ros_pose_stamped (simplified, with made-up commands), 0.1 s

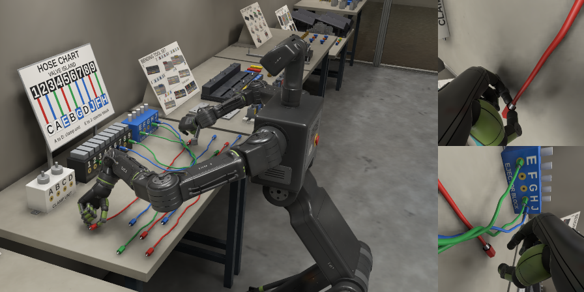R 503 -305 900, 7 -68 -73, 100 0 9, 13, tips 15 27 124, 15 67 125, 6 43 75, -10 40 66, -21 39 60. L 503 427 871, -38 70 -61, -84 1 54, 4, tips 18 -34 106, 19 -59 107, 6 -45 62, -10 -43 56, -22 -41 51. Base. Camera -299 1544 1804, 31 -85 -43, -93 -36 5
right_pose: {position: {x: 0.5028, y: -0.3048, z: 0.8995}, orientation: {x: 0.668, y: 0.649, z: -0.226, w: 0.286}}
right_gripper: {position: 0.0135}
right_thumb: {thumb_x: 0.0149, thumb_y: 0.0267, thumb_z: 0.1245}
right_index: {index_x: 0.0151, index_y: 0.0673, index_z: 0.1251}
right_middle: {middle_x: 0.0059, middle_y: 0.0431, middle_z: 0.0746}
right_ring: {ring_x: -0.0099, ring_y: 0.0405, ring_z: 0.0661}
right_little: {little_x: -0.0211, little_y: 0.0388, little_z: 0.0596}
left_pose: {position: {x: 0.5027, y: 0.4274, z: 0.8708}, orientation: {x: -0.552, y: 0.707, z: 0.436, w: 0.072}}
left_gripper: {position: 0.0036}
left_thumb: {thumb_x: 0.0175, thumb_y: -0.0337, thumb_z: 0.1060}
left_index: {index_x: 0.0187, index_y: -0.0590, index_z: 0.1073}
left_middle: {middle_x: 0.0064, middle_y: -0.0455, middle_z: 0.0624}
left_ring: {ring_x: -0.0103, ring_y: -0.0427, ring_z: 0.0562}
left_little: {little_x: -0.0223, little_y: -0.0414, little_z: 0.0508}
base: {forward: 0.0000, left: 0.0000, turn_left: 0.000}

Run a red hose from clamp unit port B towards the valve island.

right_pose: {position: {x: 0.5028, y: -0.3049, z: 0.8993}, orientation: {x: 0.668, y: 0.649, z: -0.227, w: 0.285}}
right_gripper: {position: 0.0134}
right_thumb: {thumb_x: 0.0150, thumb_y: 0.0267, thumb_z: 0.1245}
right_index: {index_x: 0.0148, index_y: 0.0664, index_z: 0.1252}
right_middle: {middle_x: 0.0057, middle_y: 0.0432, middle_z: 0.0747}
right_ring: {ring_x: -0.0099, ring_y: 0.0405, ring_z: 0.0662}
right_little: {little_x: -0.0208, little_y: 0.0388, little_z: 0.0597}
left_pose: {position: {x: 0.5034, y: 0.4278, z: 0.8711}, orientation: {x: -0.583, y: 0.701, z: 0.392, w: 0.122}}
left_gripper: {position: 0.0000}
left_thumb: {thumb_x: 0.0173, thumb_y: -0.0367, thumb_z: 0.1048}
left_index: {index_x: 0.0187, index_y: -0.0558, index_z: 0.1064}
left_middle: {middle_x: 0.0065, middle_y: -0.0455, middle_z: 0.0634}
left_ring: {ring_x: -0.0105, ring_y: -0.0423, ring_z: 0.0567}
left_little: {little_x: -0.0220, little_y: -0.0415, little_z: 0.0507}
base: {forward: 0.0001, left: 0.0000, turn_left: 0.000}
